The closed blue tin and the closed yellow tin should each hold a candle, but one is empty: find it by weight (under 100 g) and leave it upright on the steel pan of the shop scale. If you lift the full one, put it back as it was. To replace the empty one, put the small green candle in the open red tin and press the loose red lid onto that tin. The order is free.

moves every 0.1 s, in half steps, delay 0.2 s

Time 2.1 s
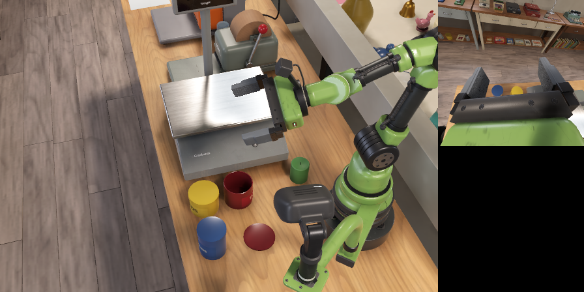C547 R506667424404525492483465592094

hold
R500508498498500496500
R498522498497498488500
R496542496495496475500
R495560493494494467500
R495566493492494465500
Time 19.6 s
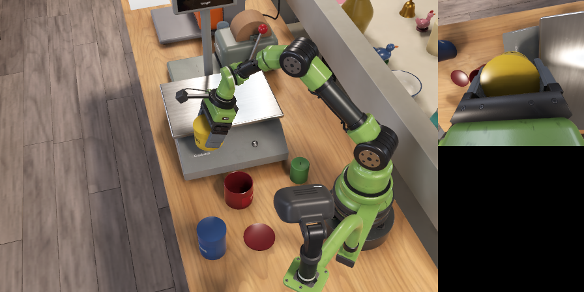C547 R487736478464593488470501595076

R529492634500522500500
R527506628502522500500
R525520614502518500500
R519530583502514500500
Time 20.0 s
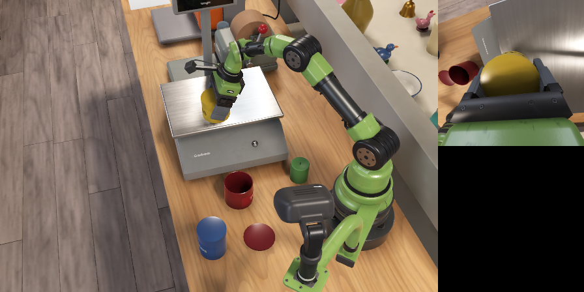C547 R492733501463593492482501598076

R512534552
R505526525
R501516510
hold
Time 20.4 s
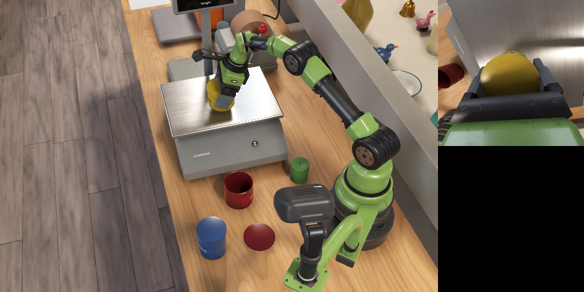C547 R496737517463593496491501600076

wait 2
R500500500
R500502500
R500506500
R500512500
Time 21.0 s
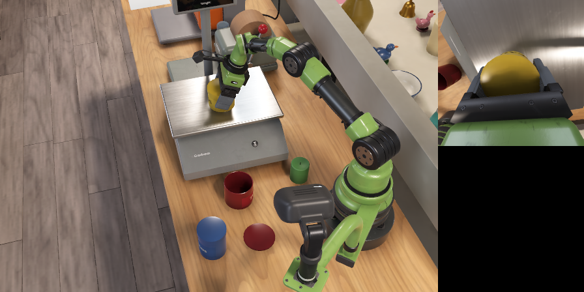C547 R496739517463593497491500600076

R500514500
R500514500
R500514500
R500516500
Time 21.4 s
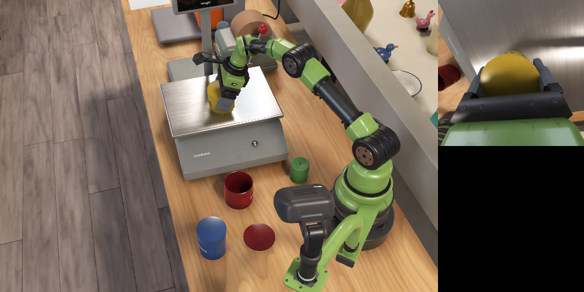C547 R496741517463593497491500600076

R500500500
hold
hold
hold
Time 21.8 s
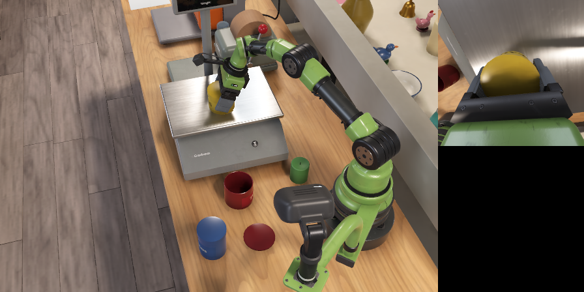C547 R496741517463593497491500600076

hold
hold
R500500500500500500518
hold
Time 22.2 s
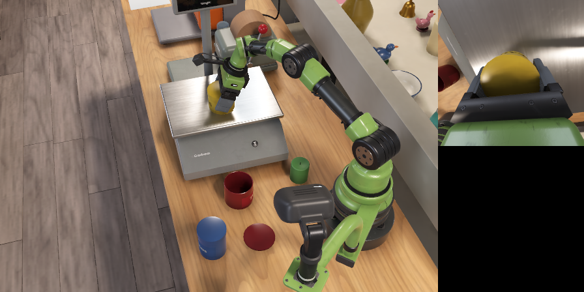C547 R496741517463593497491500600076

hold
hold
R502496500
R510474499
